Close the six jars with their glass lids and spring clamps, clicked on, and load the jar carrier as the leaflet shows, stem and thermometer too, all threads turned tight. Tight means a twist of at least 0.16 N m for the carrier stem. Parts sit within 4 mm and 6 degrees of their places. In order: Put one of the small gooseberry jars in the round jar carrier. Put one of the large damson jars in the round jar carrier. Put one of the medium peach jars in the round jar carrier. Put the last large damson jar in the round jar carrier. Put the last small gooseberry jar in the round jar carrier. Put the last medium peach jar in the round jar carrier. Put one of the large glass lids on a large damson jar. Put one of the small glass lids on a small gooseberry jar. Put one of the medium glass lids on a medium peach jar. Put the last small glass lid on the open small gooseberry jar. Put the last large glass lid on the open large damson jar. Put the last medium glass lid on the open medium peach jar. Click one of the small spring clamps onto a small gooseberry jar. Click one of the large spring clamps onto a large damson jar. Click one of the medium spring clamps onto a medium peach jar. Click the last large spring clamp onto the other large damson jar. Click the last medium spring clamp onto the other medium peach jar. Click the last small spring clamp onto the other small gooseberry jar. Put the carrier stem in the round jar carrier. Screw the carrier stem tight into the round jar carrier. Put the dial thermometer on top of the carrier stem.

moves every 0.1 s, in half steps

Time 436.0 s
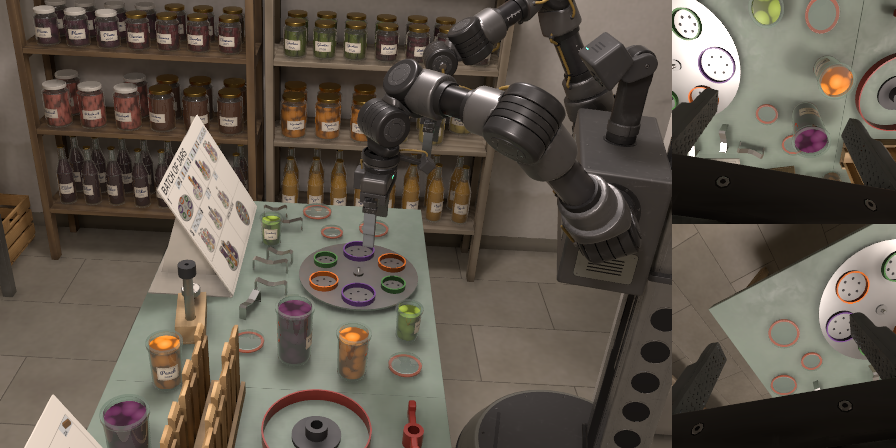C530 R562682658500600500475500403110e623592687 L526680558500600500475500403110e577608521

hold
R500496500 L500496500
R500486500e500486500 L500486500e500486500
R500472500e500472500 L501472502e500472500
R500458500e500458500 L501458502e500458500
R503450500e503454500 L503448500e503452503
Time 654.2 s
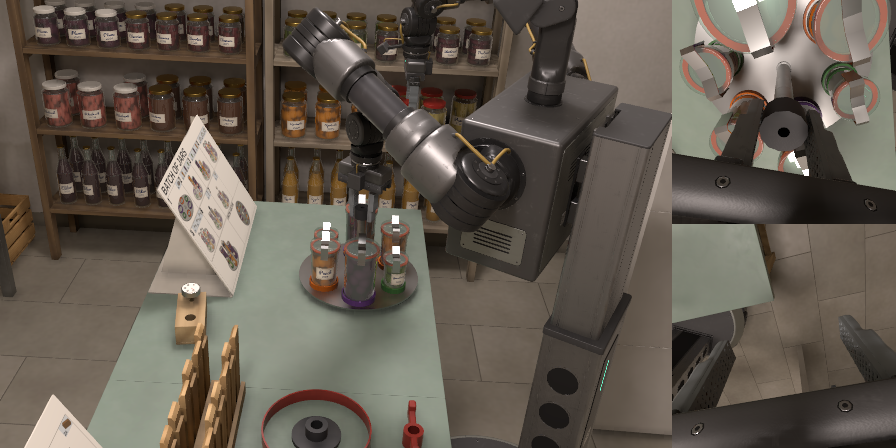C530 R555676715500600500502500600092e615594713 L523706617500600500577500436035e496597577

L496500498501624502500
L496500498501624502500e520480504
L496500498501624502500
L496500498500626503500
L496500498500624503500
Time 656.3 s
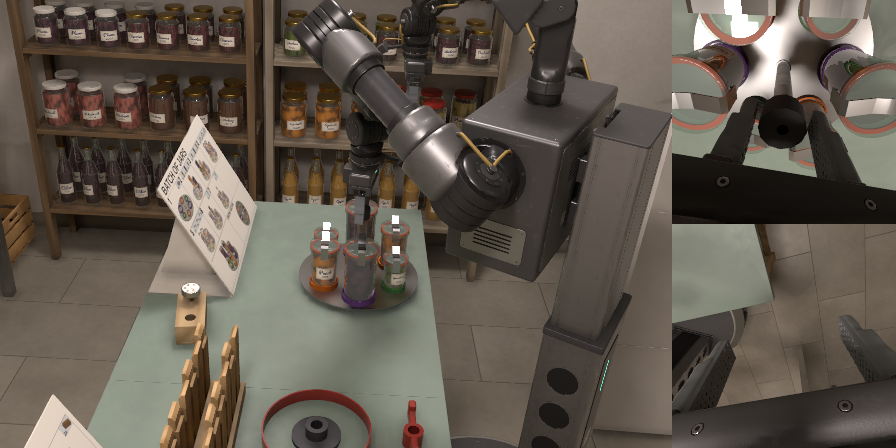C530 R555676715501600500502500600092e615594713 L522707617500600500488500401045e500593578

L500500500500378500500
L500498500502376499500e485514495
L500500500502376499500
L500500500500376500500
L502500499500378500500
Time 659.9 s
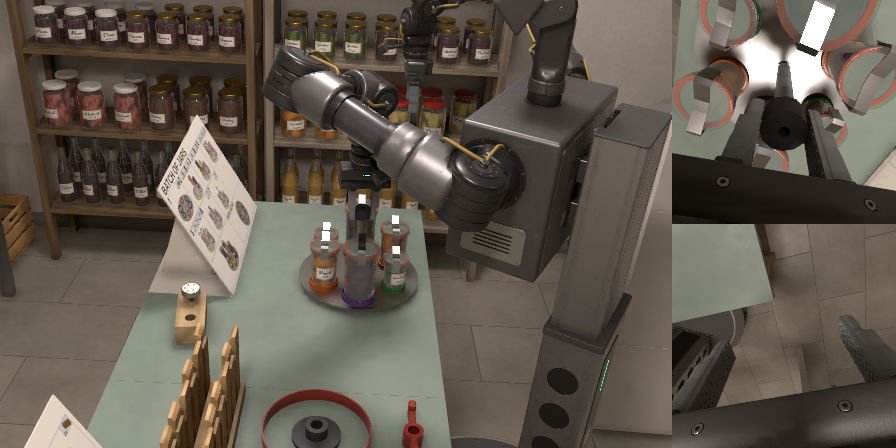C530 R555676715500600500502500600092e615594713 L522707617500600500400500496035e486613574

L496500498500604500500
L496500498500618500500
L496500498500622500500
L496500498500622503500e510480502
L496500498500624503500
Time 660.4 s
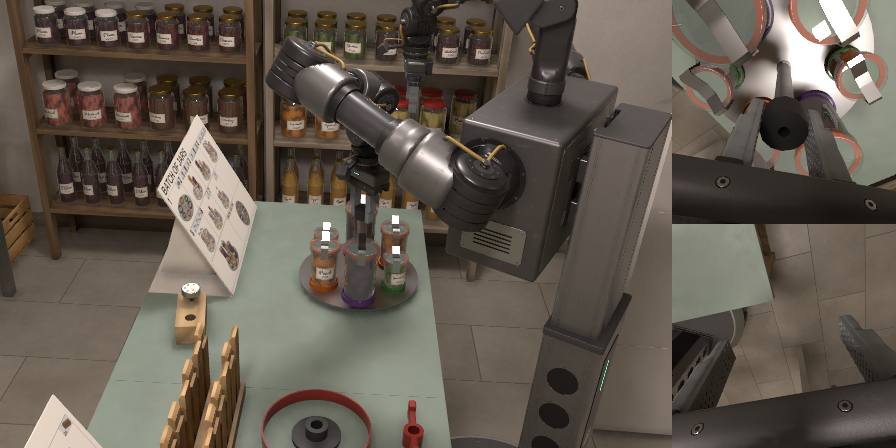C530 R555676715501600500502500600092e615594713 L523707617500600500443500582035e488609575

L496500498501624502500e513478502
L496500498501624502500
L494500500501624502500
L494500500501624502500
L494500500501624502500e513478502
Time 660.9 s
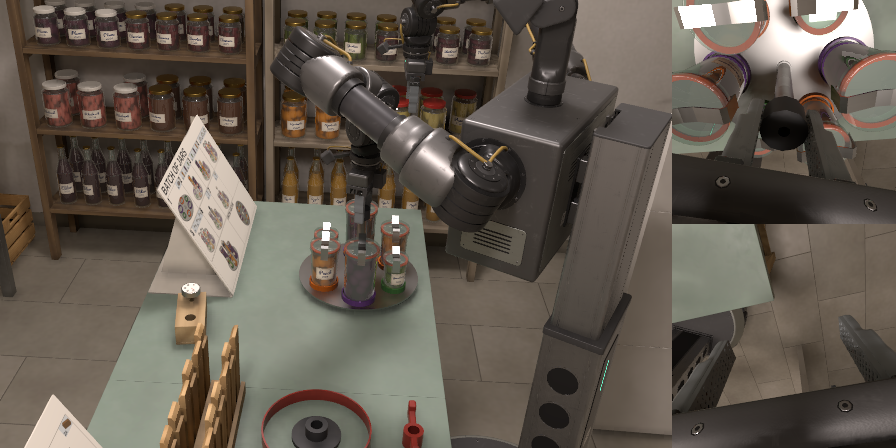C530 R555676715500600500502500600092e615594713 L523707617500600500544500590035e490605575

L494500500501624502500
L494500500501624502500
L494500500501626502500
L494500500501626502500e515478503
L494500500501624502500
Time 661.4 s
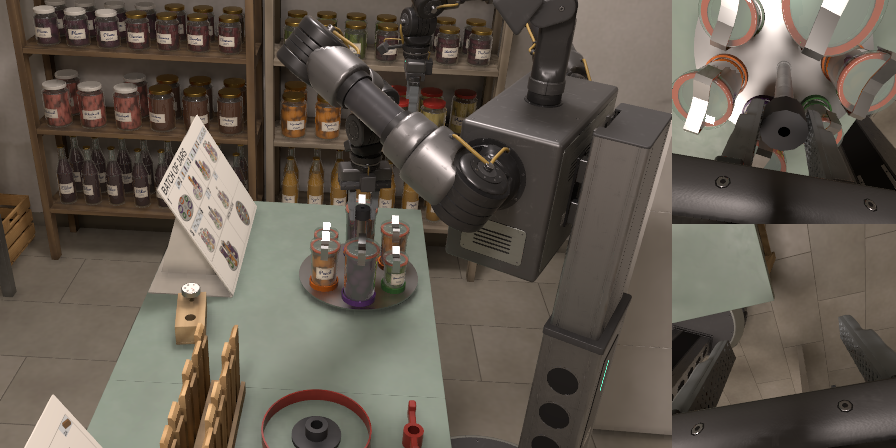C530 R555676715501600500502500600092e615594713 L523707617500600500600500505035e493600576

L494500500501624502500
L494500500501624502500
L496500498501622502500e517480504
L496500498501624502500
L496500498500624503500
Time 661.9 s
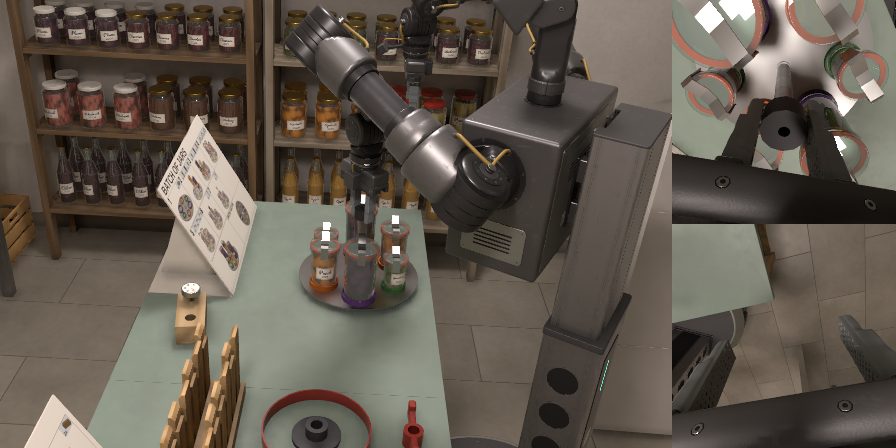C530 R555676715500600500502500600092e615594713 L522707617500600500553500415035e497596577

L496500498500624503500
L496500498501622502500e521480506
L496500498501624502500
L496500498501616502500
L496500498501600502500
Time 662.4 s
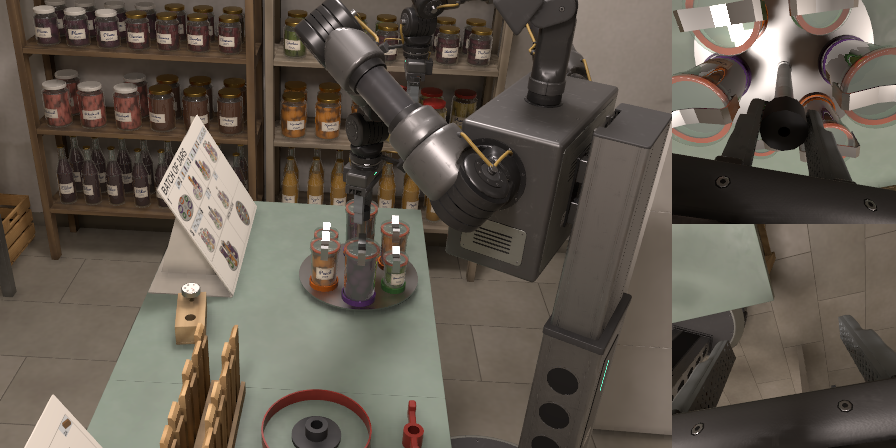C530 R555676715500600500502500600092e615594713 L522707617500600500455500411035e501592578

L496498498501570502500
L496498498501536502500
hold
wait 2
L496498498500500500510
hold
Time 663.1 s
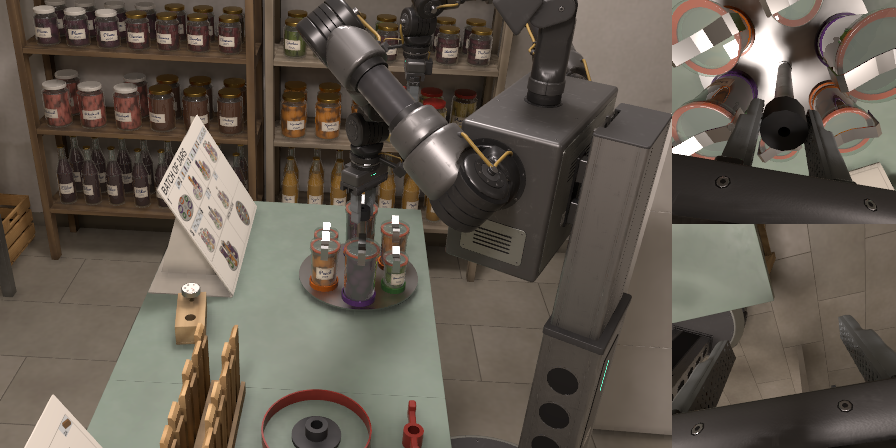C530 R555676715501600500502500600092e615594713 L522707617500600500436500423035e502591578

hold
hold
hold
hold
L500500500500484500500
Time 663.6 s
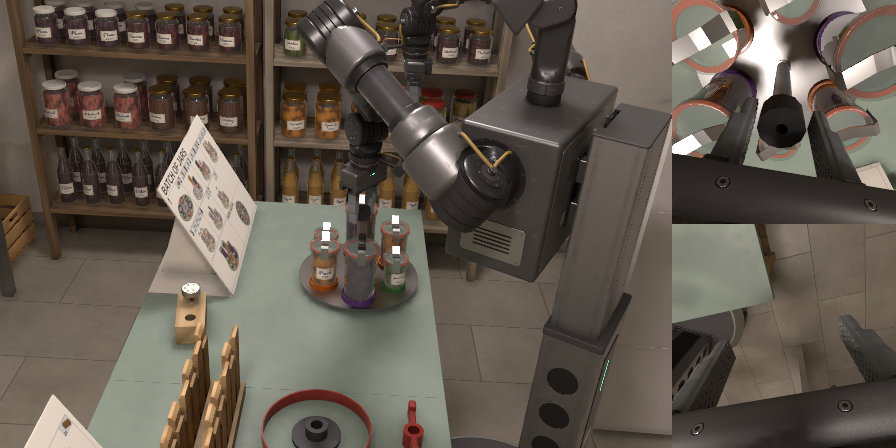C530 R555676715501600500502500600092e615594713 L522707617500600500437500423045e502591578

L500500500500456500500
L500500500500424500500e494506500
L500500500500398500500
L502500499500384500500
L502500499500380500500
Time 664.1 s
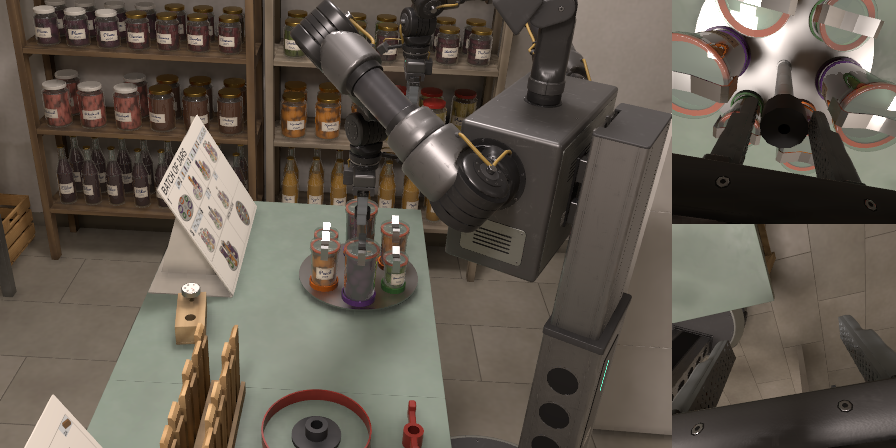C530 R555676715501600500502500600092e615594713 L522707617500600500508500400045e499593578

L500500500500380500500e486514496
L500500500500380500500
L500500500501380502500
L500500500501380502500e486516496
L499500498500378500500
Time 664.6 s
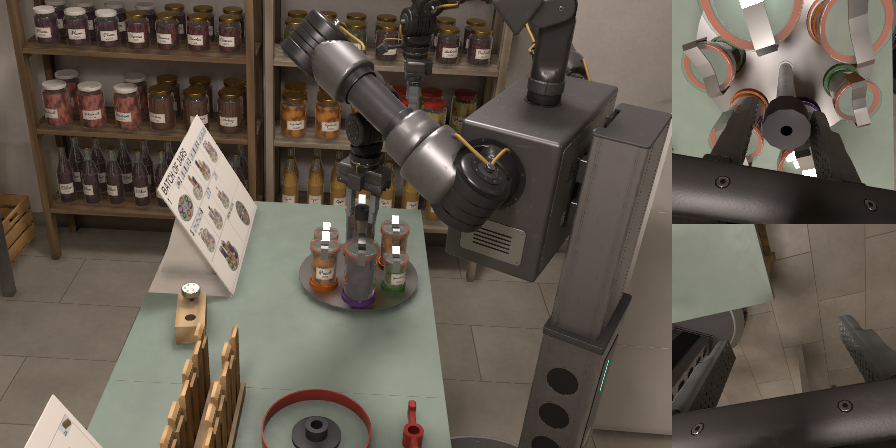C530 R555676715501600500502500600092e615594713 L522707617500600500590501456045e496597577

L499500498500380500500e489514496
L500500500500380500500
L502500499500380500500
L500500500500378500500e489514496
L500500500500380500500
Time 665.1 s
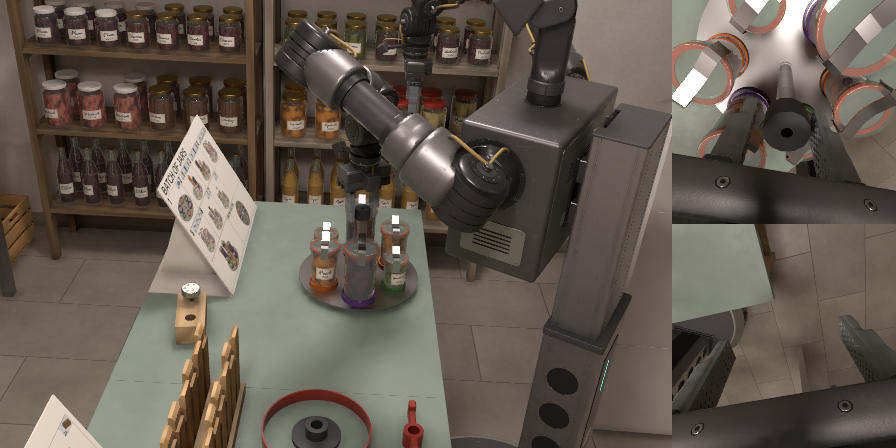C530 R555676715501600500502500600092e615594713 L522707617500600500583500556045e492602575

L500500500500380500500
L500500500501380502500e492514499
L500500500501380502500
L502500499500378500500
L502500499502378499500e489516496
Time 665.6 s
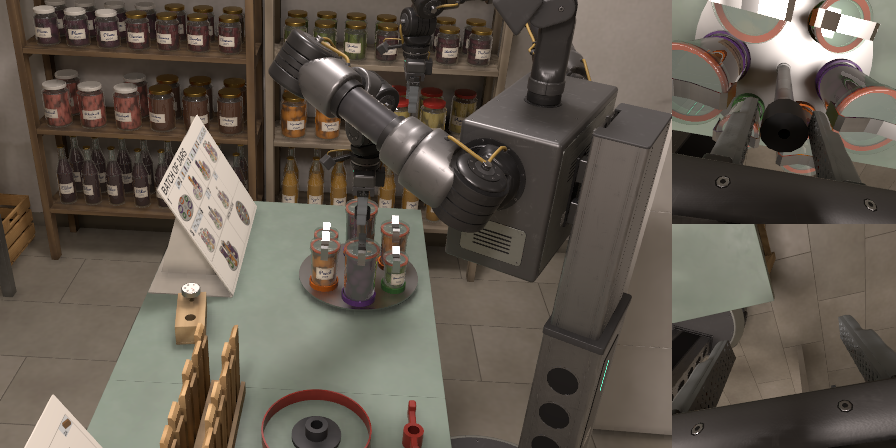C530 R555676715501600500502500600092e615594713 L522707617500600500493500600045e490606575

L500500500500380500500
L500500500500388500500
L500500500500404500500
L500500500500434500500
L499500498500466500500
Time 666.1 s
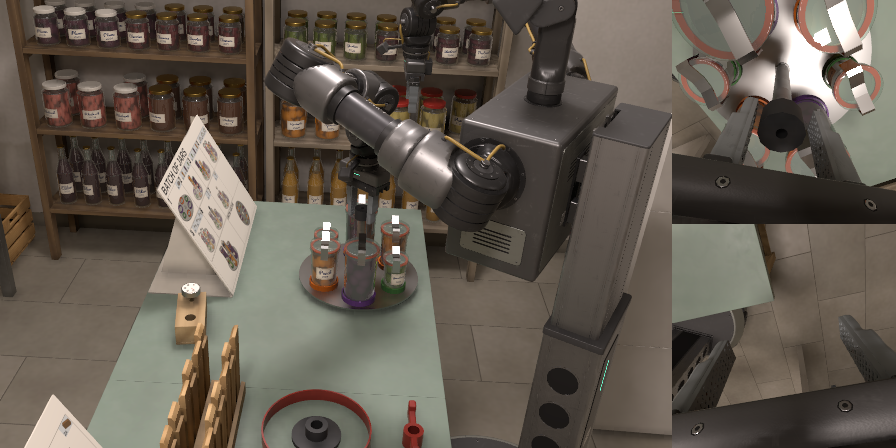C530 R555676715501600500502500600092e615594713 L522707617500600500424500565045e488609575

L500500500
hold
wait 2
L500500500500500500494
hold
hold
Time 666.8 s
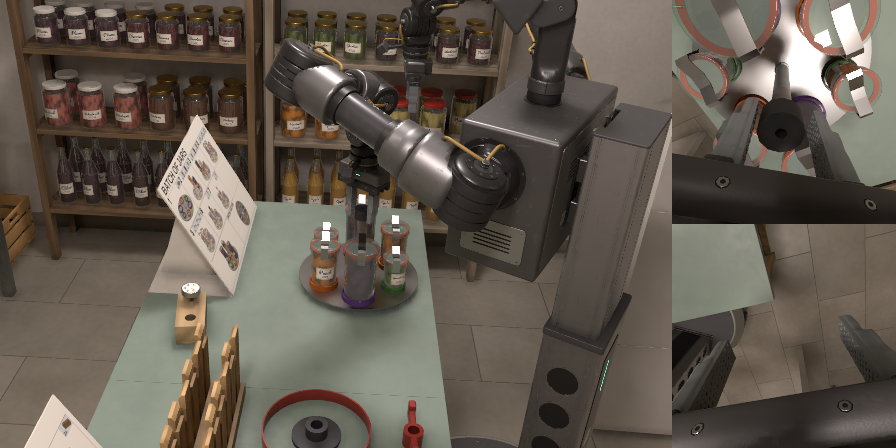C530 R555676715501600500502500600092e615594713 L522707617500600500423500564039e488610575

L500500500500500500494
hold
L498498501500500500494
hold
hold
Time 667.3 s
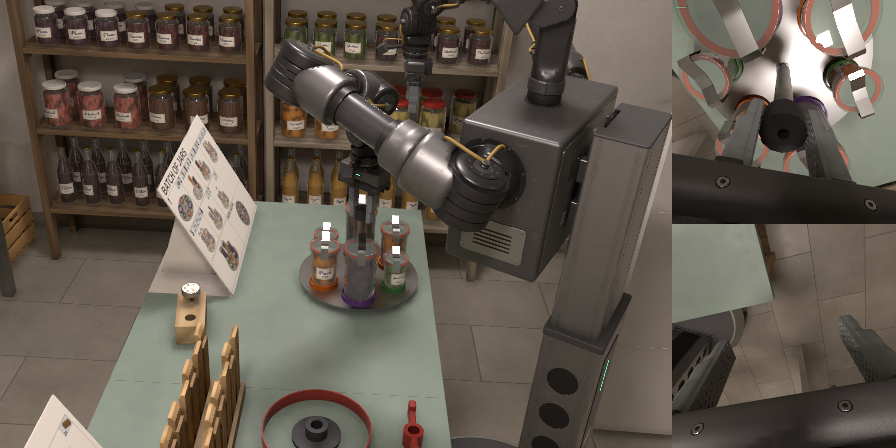C530 R555676715501600500502500600092e615594713 L522707617500600500423500564035e488610575

L498498501500504500500
L498498501500530500500e504488499
L498498501500562500500
L498500501500592500500
L498500501500610500500
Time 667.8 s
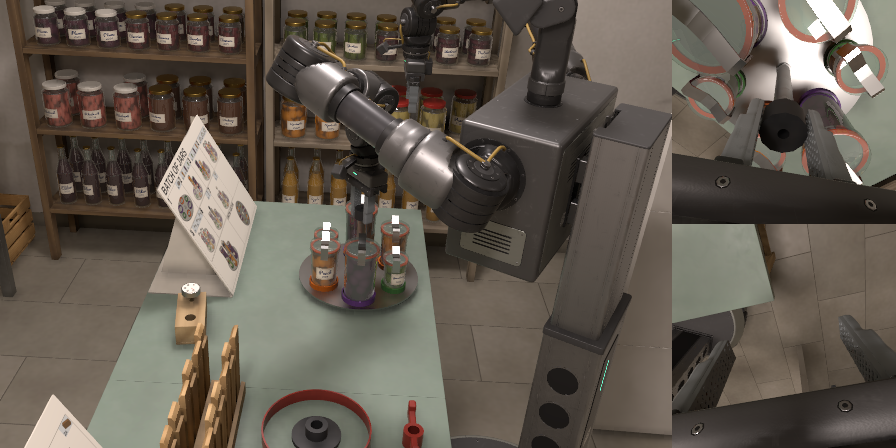C530 R555676715501600500502500600092e615594713 L522707617500600500452500588035e489608575

L498500501500618500500e510480502
L499500498500620500500
L499500498500620500500
L499500498500622500500e513480502
L499500498500622500500
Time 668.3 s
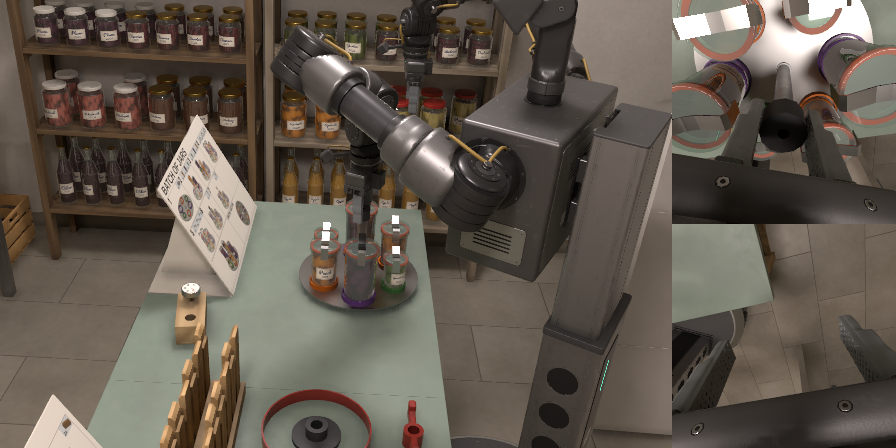C530 R555676715501600500502500600092e615594713 L522707617500600500551500586035e491604575

L497500497501622502500
L497500497501622502500
L497500497500620500500e514480504
L496498495498620501500
L496498495498622501500
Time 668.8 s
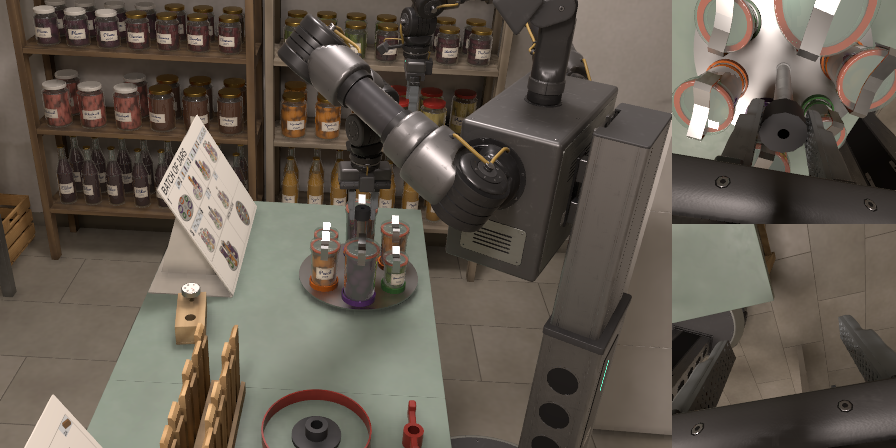C530 R555676715500600500502500600092e615594713 L523707617500600500600500499035e494599576

L496498495500620503500
L495498497501620502500
L495498497500622500500e515480503
L493500495500622503500
L495500497500608503500
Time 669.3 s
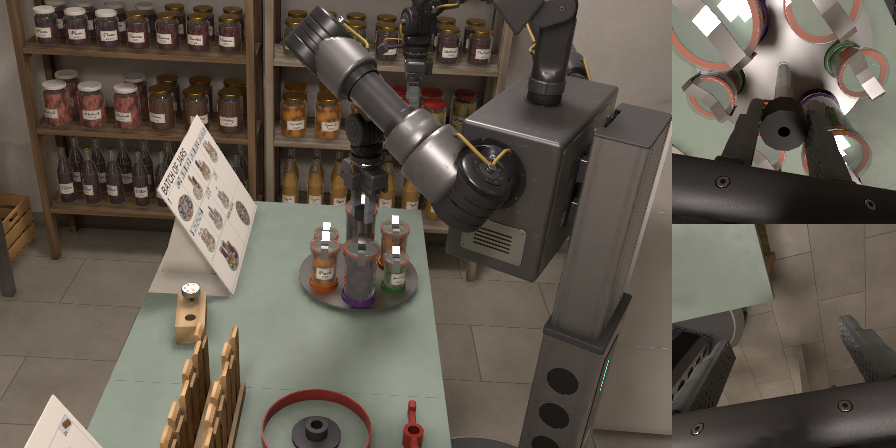C530 R555675715501600500502500600092e615594713 L522707617500600500550500413035e497596577

L496500498498586501500
L497500500500552500500
hold
hold
hold
